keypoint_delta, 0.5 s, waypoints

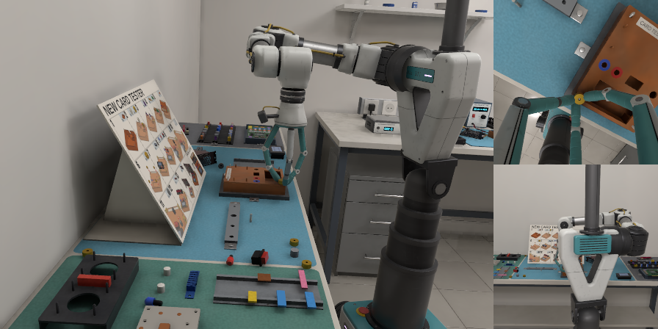R 118 352 974, 0 100 0, 1 0 100, 8, tips 0 -6 198, 17 11 195, -4 2 199. Base. Camera 398, 2 31 95, 100 -6 0

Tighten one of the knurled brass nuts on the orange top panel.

R492502503487499477510499523t500528488i492495497m536480479 B500500500
